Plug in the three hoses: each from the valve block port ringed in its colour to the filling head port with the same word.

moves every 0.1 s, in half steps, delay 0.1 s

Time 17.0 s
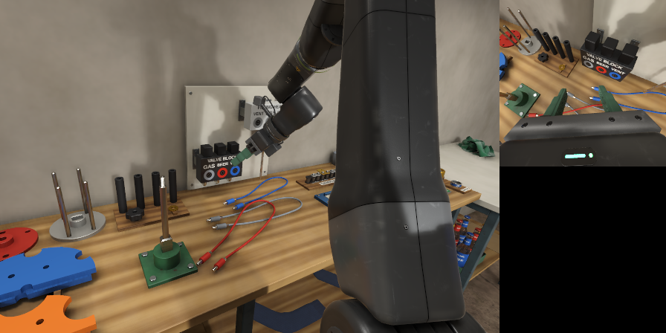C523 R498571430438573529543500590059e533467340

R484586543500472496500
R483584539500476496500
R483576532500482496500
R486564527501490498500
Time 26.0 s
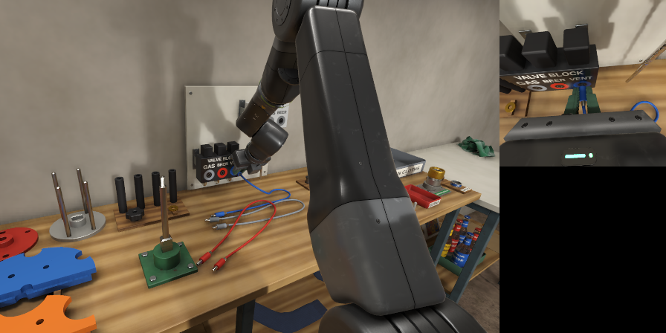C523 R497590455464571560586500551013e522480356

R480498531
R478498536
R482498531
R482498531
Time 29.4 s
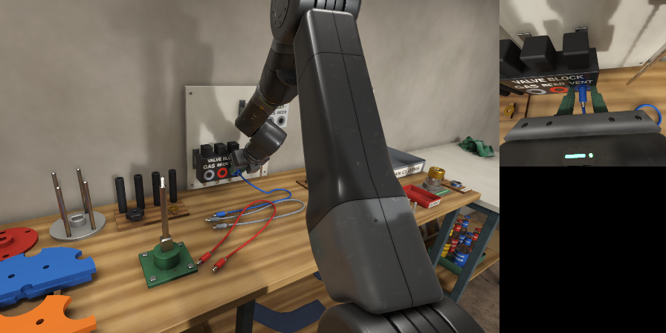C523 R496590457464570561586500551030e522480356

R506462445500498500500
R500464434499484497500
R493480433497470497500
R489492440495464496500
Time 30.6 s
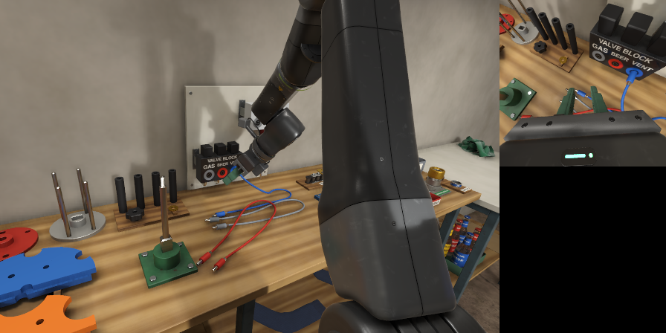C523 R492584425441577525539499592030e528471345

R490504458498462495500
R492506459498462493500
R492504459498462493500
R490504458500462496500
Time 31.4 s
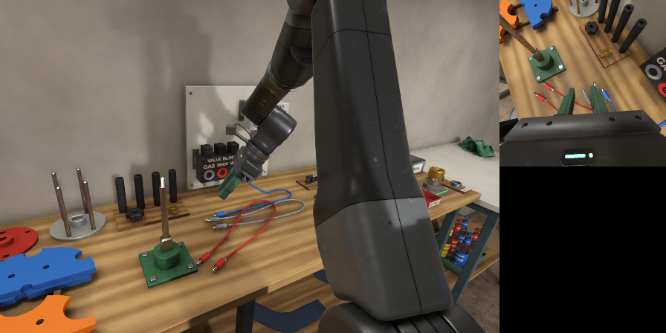C523 R488587408444582491484500599030e526472346

R495506457502462494500
R495508457502462494500
R492508459502462494500
R493510457502462494500
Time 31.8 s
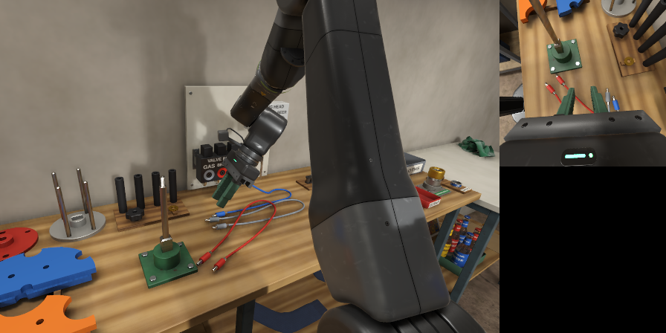C523 R486588399451584478458500591030e522472346

R493512457501462496500
R494512455501462496500
R494514455504464495500
R494518453506464496500
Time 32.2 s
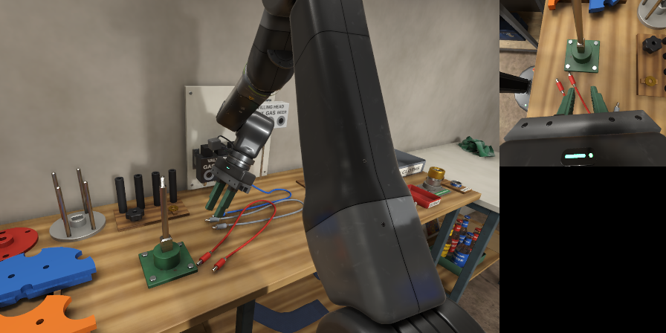C523 R485591390462586467434500575030e518473345

R493524452503466497500
R492530454503472497500
R492536459503482499500
R494536470
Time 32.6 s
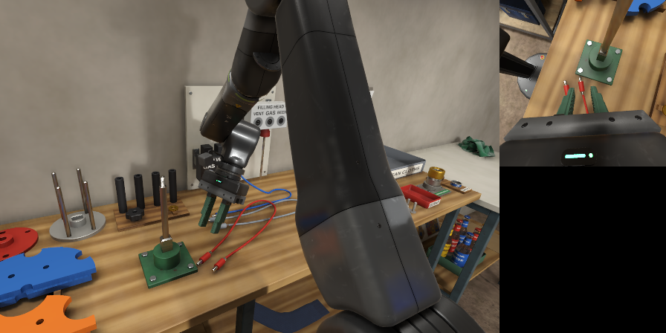C523 R483597381472588462419500558030e513473344

R498532484500498500500
R500518494
hold
R501498498
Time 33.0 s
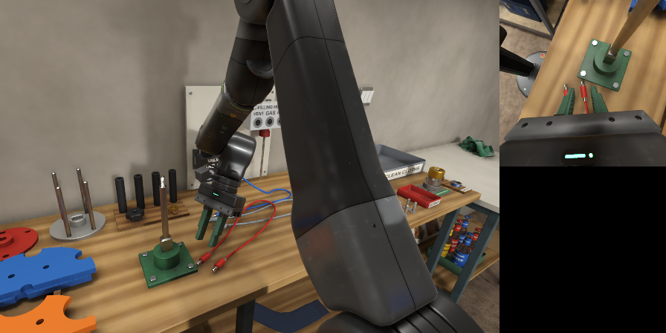C523 R482603378473588461418500557030e510476345

hold
R501502498
R502518501500496500500
R502534501500492500500
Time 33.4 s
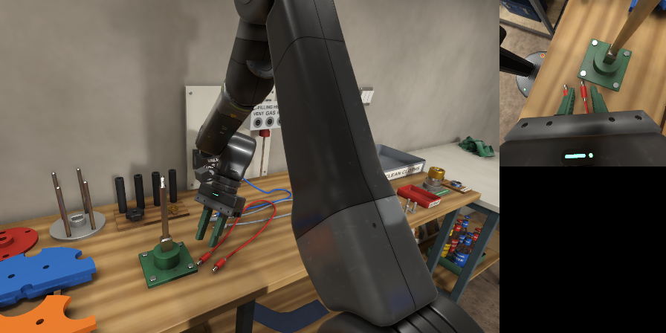C523 R482603378473588461418500557030e510476345

R502542501
R500540500501496498500
R503534499
R501524498
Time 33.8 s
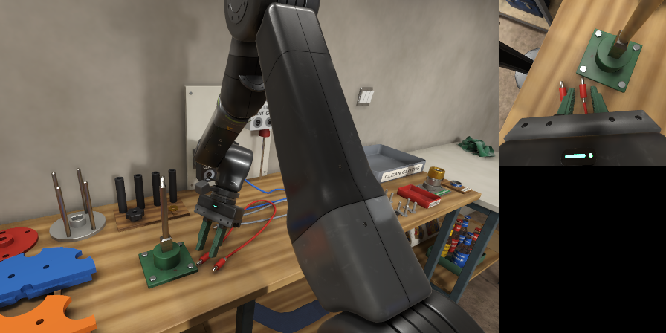C523 R482612378476588460415501553030e507481351

hold
R500502500
R501498498500500500470
hold
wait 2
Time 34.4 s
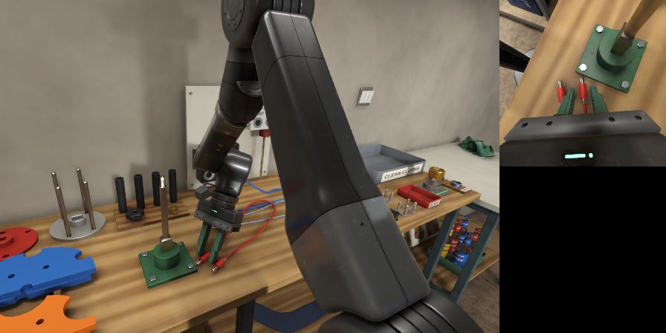C523 R482614378476588460415501553030e506483353

hold
hold
hold
hold
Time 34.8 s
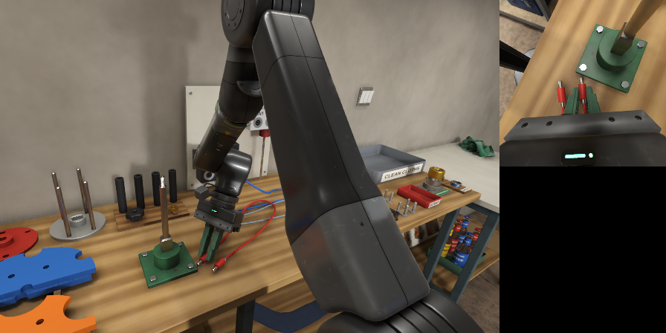C523 R482614378476588460415501553014e506483353

R500468500
R502434501
R504406500
R506396502
R510392512
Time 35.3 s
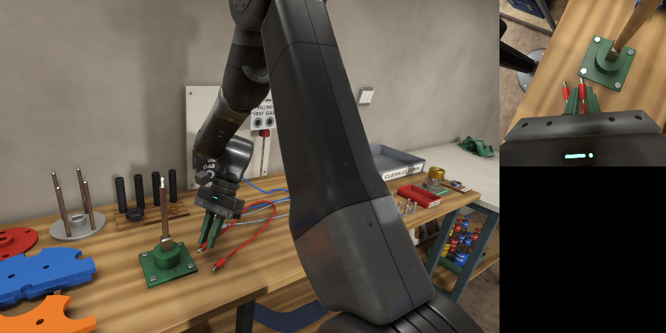C523 R482602378476588460415500553014e509476346

R518394520499502502500
R525402529499510502500
R531412537500520500500
R532428544500528500500
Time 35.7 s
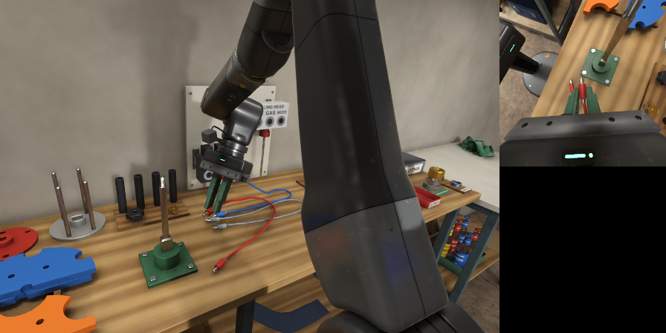C523 R486580382474588461417500556014e517467336

R534444545500534500500
R534456545500538500500
R533464547500538500500
R533470547500538500500
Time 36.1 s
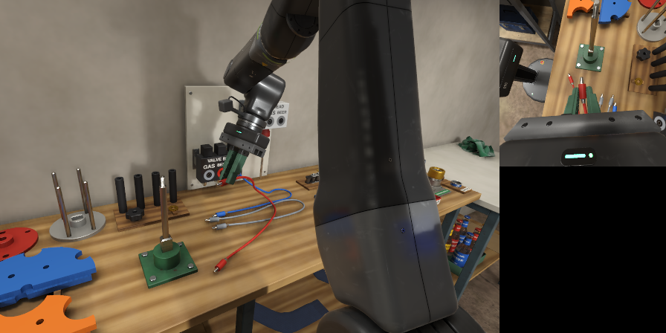C523 R493567392465588468433500574014e524465333

R534476545500538500500
R534480545500538500500
R534484545503538499500
R534488545503538499500
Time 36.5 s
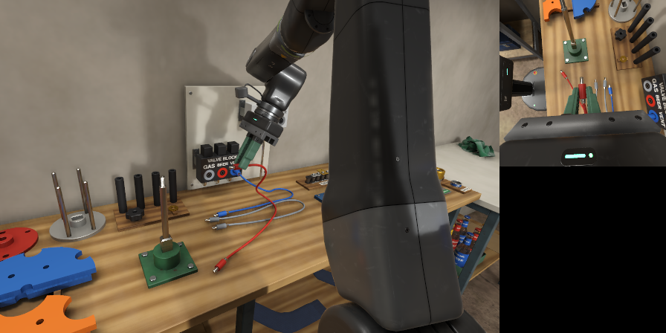C523 R500562403458588479456500590014e529464334

R535488543500538500500
R535490543500536500500
R532490544502536501500
R533490543502538501500
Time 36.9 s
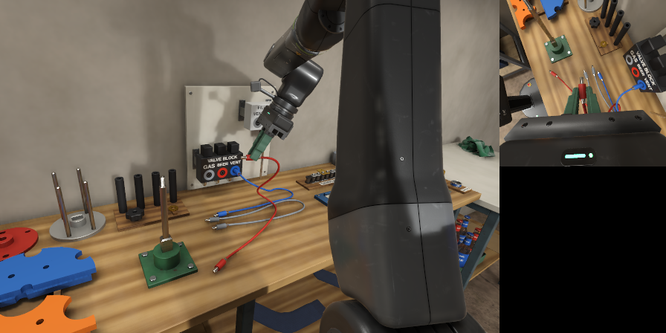C523 R508560413454588491482500598014e533464335

R533490543500538500500
R533490543501538498500
R535490543501538498500
R535488543502538501500
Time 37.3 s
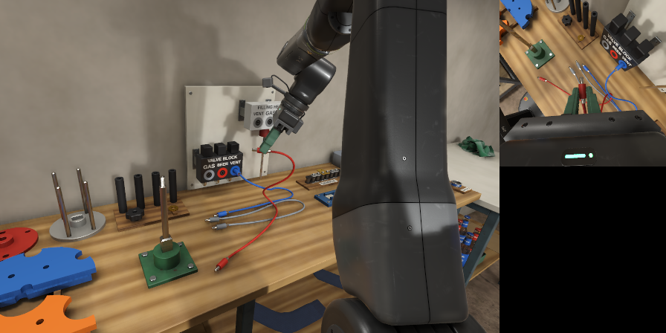C523 R515558422454588505510500599014e536465336

R535488543502538501500
R537490544500538500500
R537490544500538500500
R536490546501536498500
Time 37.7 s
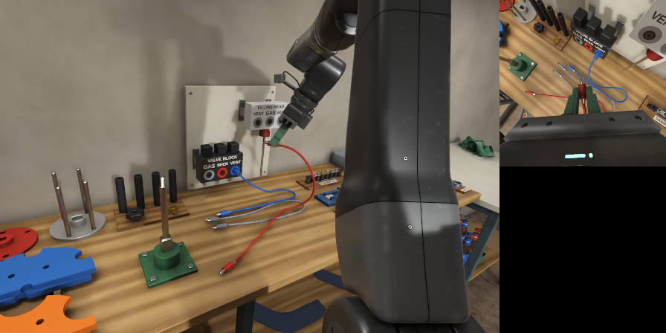C523 R523556432456588518538500593014e538465337

R538488547501536498500
R539488549502538501500
R540488552502538501500
R543486555500538500500
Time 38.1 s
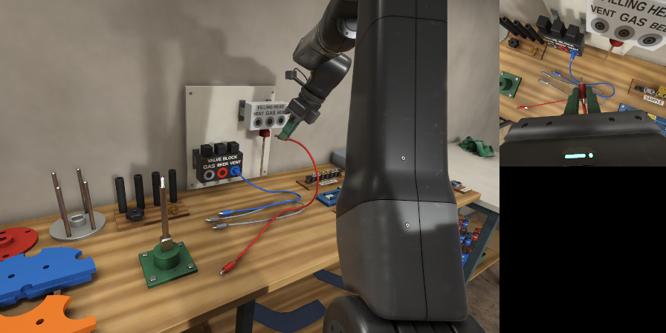C523 R531554443463588529561500579014e540467340

R541486561500538500500
R538486568501538498500
R528488573501534498500
R501492569502522501500
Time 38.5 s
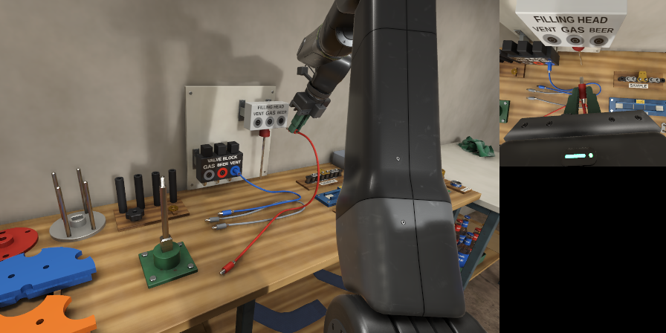C523 R540552456473588538581500559014e541471347

R476496562
R469496546
R477498532501500498500
R488496515
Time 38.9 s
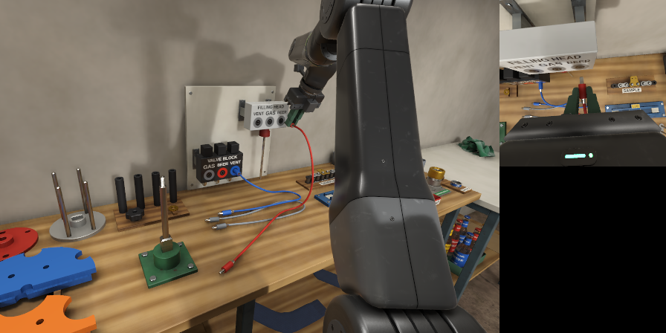C523 R538551470476588540586500550014e539478356

hold
hold
R500498496
hold
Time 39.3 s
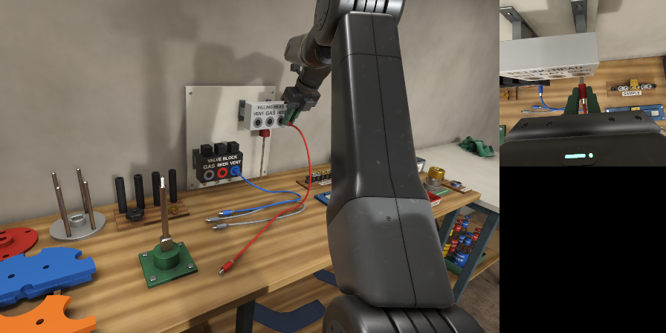C523 R537551473477588541586500550014e538480358

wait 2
R499498497
R495498502
R493498506
R492498510
R492498510
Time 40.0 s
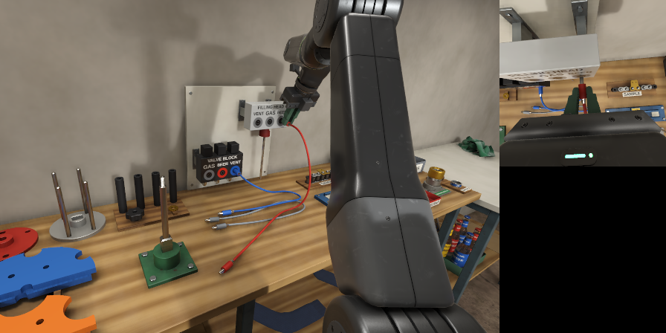C523 R536551474477588541586500550014e537481359

hold
hold
hold
R492500510
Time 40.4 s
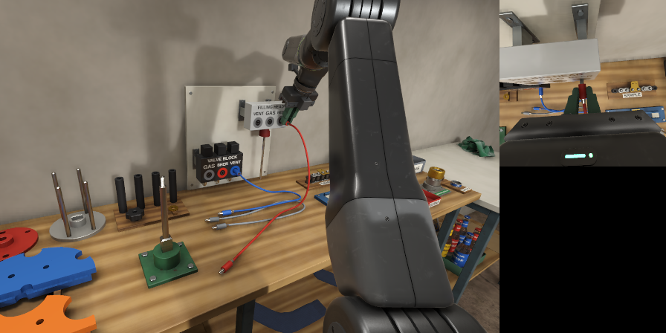C523 R535551475477589540586500551014e537482360

R488498519
R484498526
R482500530
R483500528
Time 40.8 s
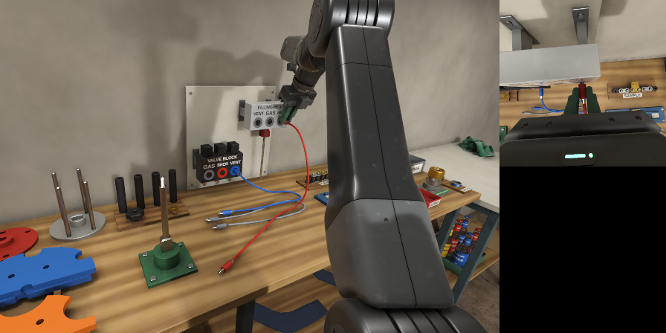C523 R534551476477590538586500551014e537484362

hold
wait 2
R493500512
R499500504
R501500498
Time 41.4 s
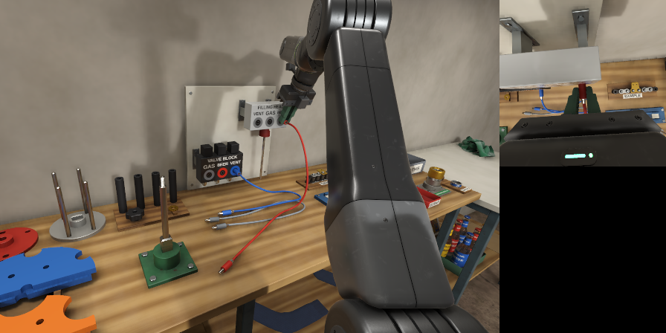C523 R534551477477590538586500551014e536485363

R503500493
hold
R503498493
hold
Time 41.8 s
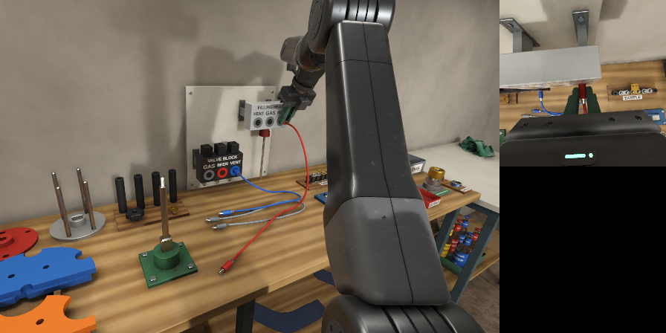C523 R534551477477588541586499550014e537483361

R503498493498500499500
hold
hold
R500496496500500500500
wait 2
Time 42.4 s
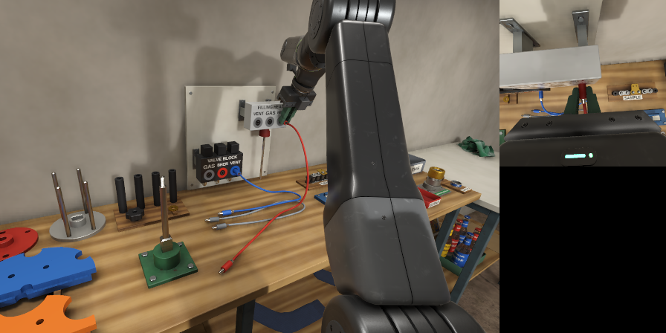C523 R534551477476588541586500550014e537483361

hold
R499498497
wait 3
R499498497500500500517
hold
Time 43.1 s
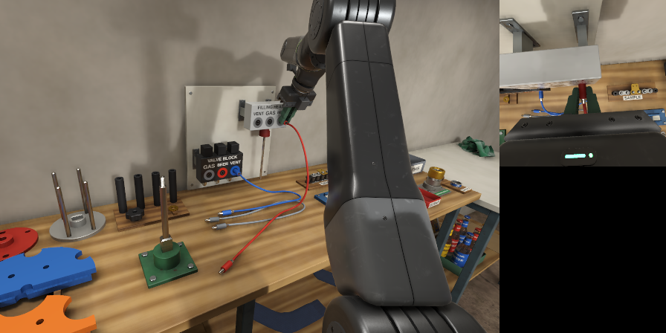C523 R534551477476588541586500550014e537483361

hold
hold
hold
R498492478
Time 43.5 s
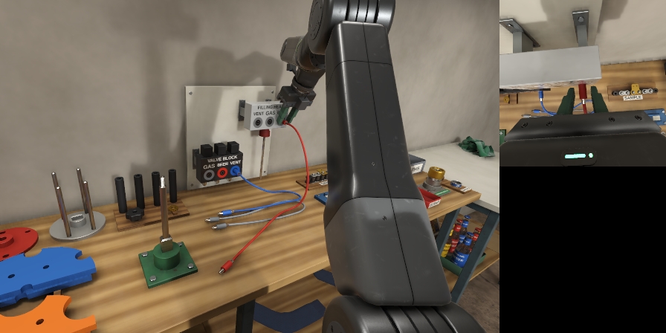C523 R534551477476588541586500550031e537483361

R495484451498500499500
R481492433498490499500
R461520429498476499497
R452542436497466497500
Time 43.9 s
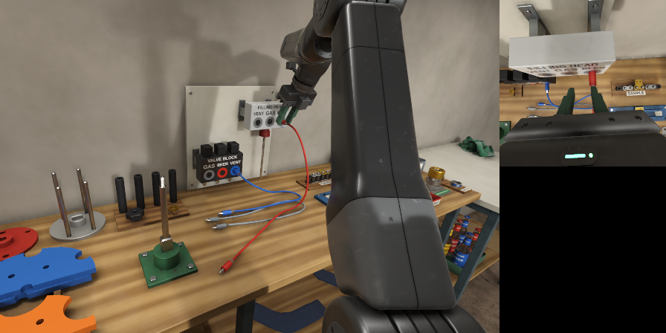C523 R531550467475588540584499555031e536477355

R452548445497462497500
R460544455496462499500
R463542458496462499500
R464542460499462497500
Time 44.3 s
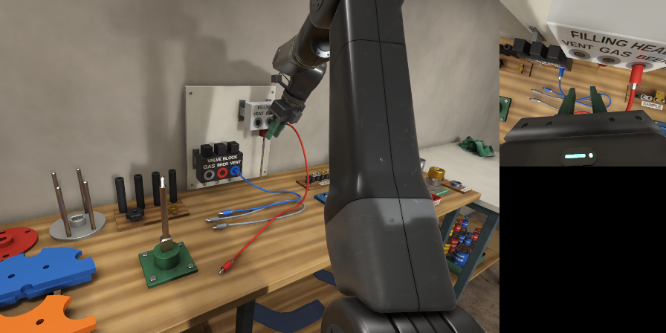C523 R522560456467590529566500575028e534475351

R463540462499460497500
R467538464497460497500
R469538464499462497497
R469538464499462497500
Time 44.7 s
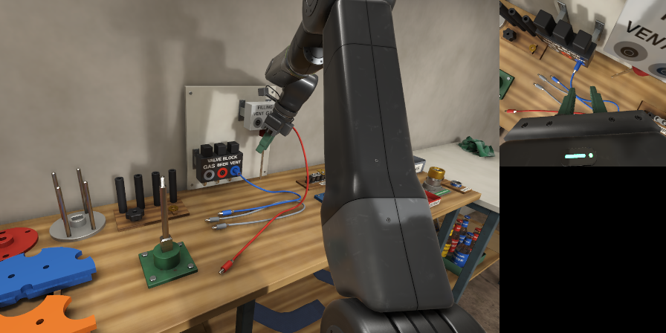C523 R514569449462591518541500591028e532476353

R469538464499462497496
R470538467499462497500
R471538465499462497500
R469540464499462497500
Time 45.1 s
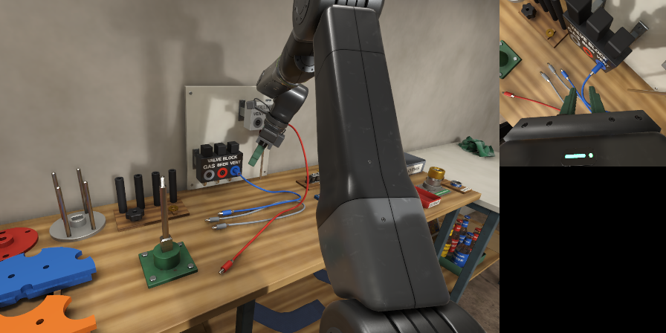C523 R508578442460592506514500599024e530479356

R469542464500462496500
R471546465501462496497
R471548465501462498500
R469552464501462498500
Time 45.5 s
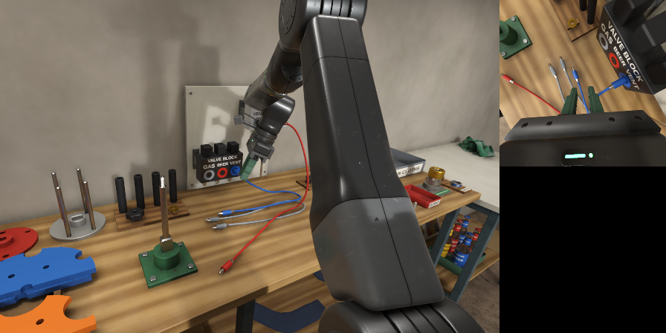C523 R501587435462593495486500599021e525482359

R467558464501462496500
R470564467501470496500
R475564471501478498500
R483556478500486500500
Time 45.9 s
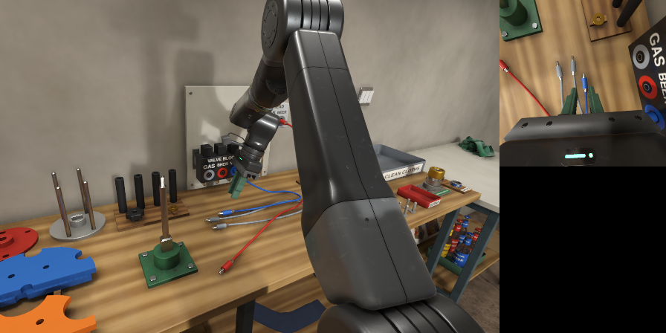C523 R494600428467593486462500592021e520487362

R488544487
R494528493
hold
R501500498
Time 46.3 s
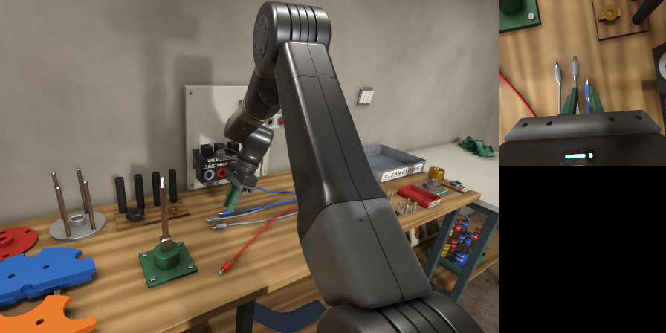C523 R492609426467593485458500591021e517491365

hold
hold
R499506504500502500500
R497520514500506500500
R497526514500506500500
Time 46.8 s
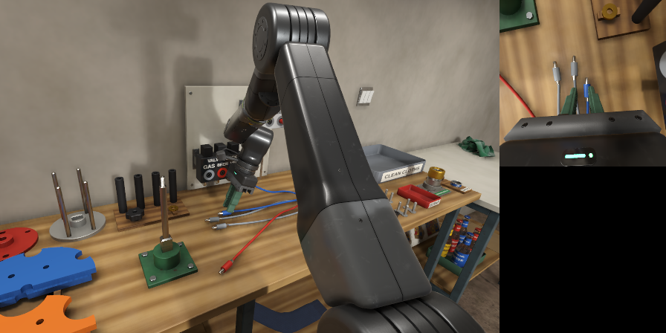C523 R492610427467593485459500591021e517492366

R499522508
R500514500
hold
hold
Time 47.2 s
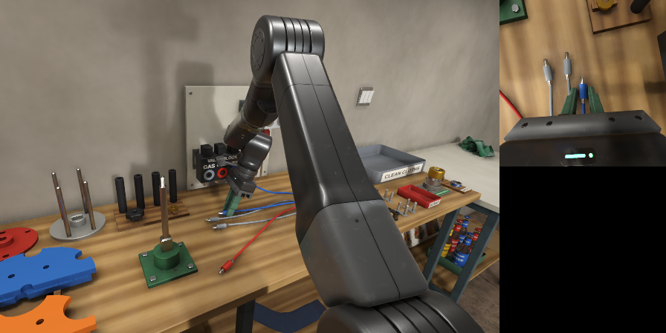C523 R492615429467593486461500592021e516496369

R501498498500500500480
hold
hold
hold
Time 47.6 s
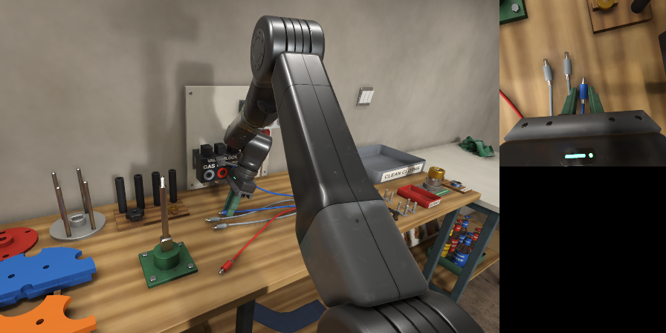C523 R492615429467593486461500592021e516496369

hold
hold
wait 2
R507472488
R517444479500502500500
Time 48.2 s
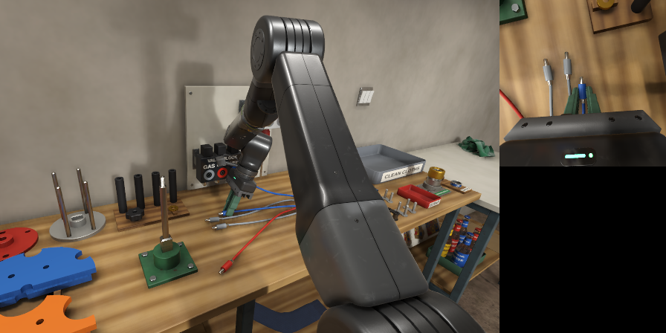C523 R492614429467593486461500592014e516496369

R524424477501514498500
R526424482500526500500
R526428488500534500500
R526436495500536500500
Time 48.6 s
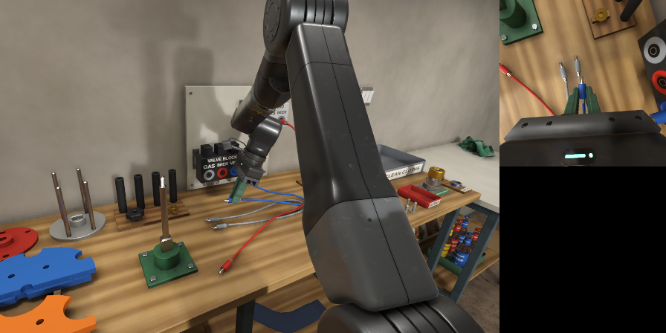C523 R497599425465593491473500596014e520485360

R523442500500536500500
R521448506500534500500
R522450509500534500500
R524452511500536500500
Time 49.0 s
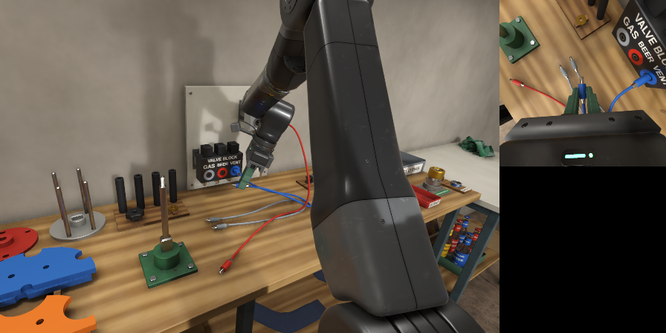C523 R502587425464593500499500600014e525476352

R525454514500536500500
R524456516500536500500
R523456517500536500500
R524458520500536500500
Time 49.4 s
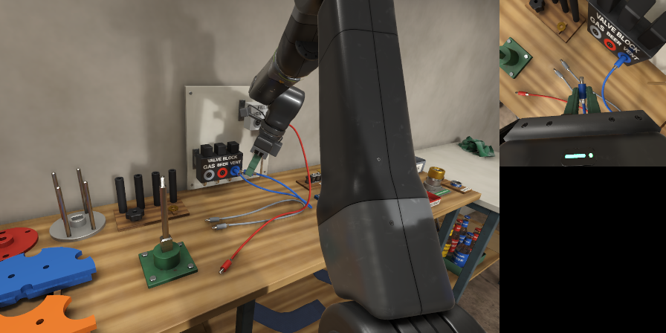C523 R507578429465593509526500597014e528472346

R524460522500536500500
R526460523502536501500
R526458523502536501500
R525458525500536500500
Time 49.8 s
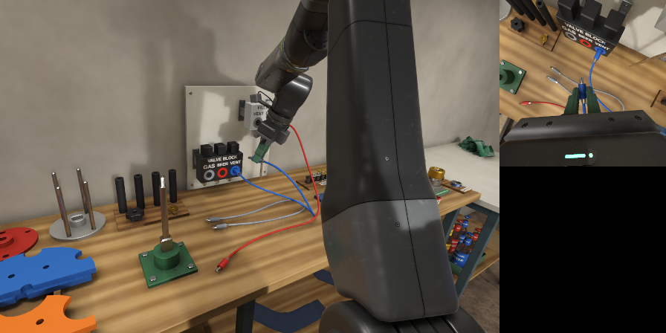C523 R512569434468593519551500586014e530469342

R526458527501536498500
R527456530501536498500
R527454530500536500500
R527452536500536500500
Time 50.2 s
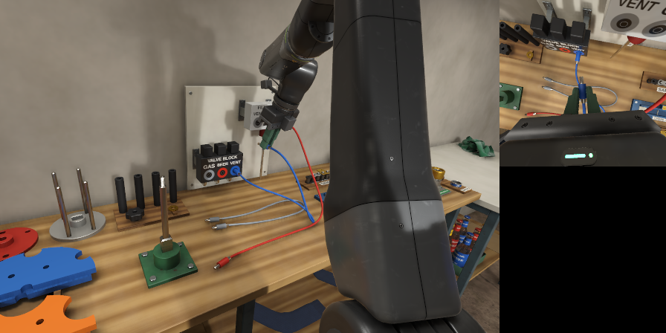C523 R518560440475593526572500570014e531467340

R520454544500534500500
R510460553500530500500
R489476556502518501500
R475490555
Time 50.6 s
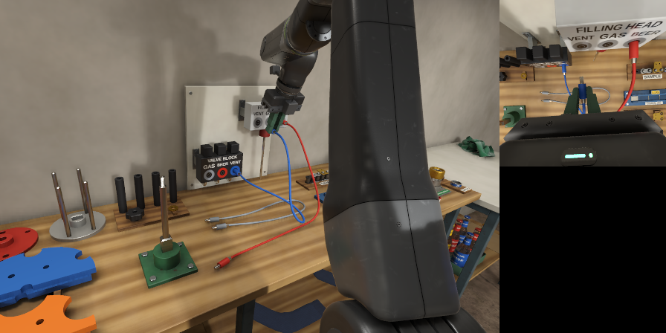C523 R521552451481593531586500551014e531469343

R473498543
R480498531500500500500
R489496513
hold
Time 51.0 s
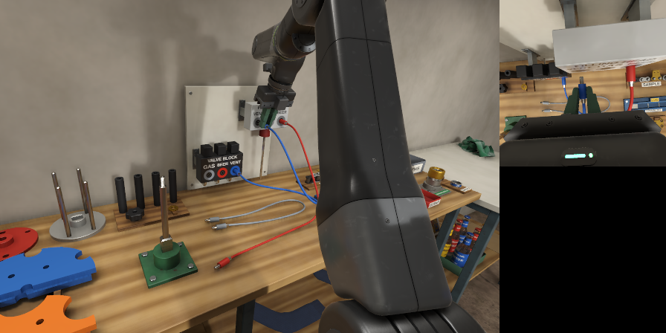C523 R517551460482593531586500550014e528474350

hold
hold
hold
hold
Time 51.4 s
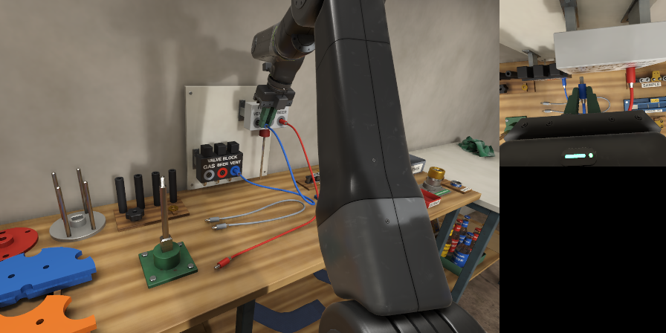C523 R516551460482593531586500550014e528475351

hold
hold
hold
hold
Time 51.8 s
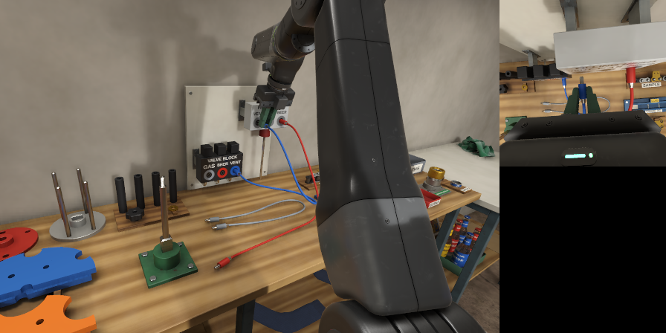C523 R516551460482593531586500550014e528475351

R497500501
R496500505
R493500508
R493498508
